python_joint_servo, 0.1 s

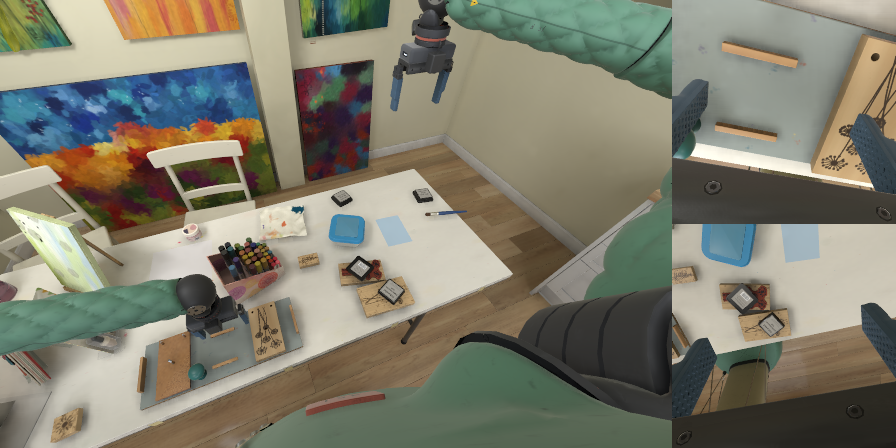R joints 107 71 -94 113 -81 98 -138, 673 -443 549, 0 0 -100, 0 -100 0, 110. L joints 70 50 -112 128 55 -70 87, 484 177 88, 0 1 -100, 1 -100 -1, 108. Torso joints 817. Base. Camera 136 -29 833, 61 -23 -76, -35 -94 0
right.servo_j([1.862, 1.246, -1.647, 1.969, -1.411, 1.714, -2.411])
right.gripper.move(0.110)
left.servo_j([1.229, 0.879, -1.958, 2.232, 0.960, -1.230, 1.519])
left.gripper.move(0.108)
torso.move(0.817)
base.move(0.000, 0.000, 0.000)

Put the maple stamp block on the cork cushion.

left.servo_j([1.216, 0.768, -1.935, 2.208, 0.969, -1.267, 1.594])
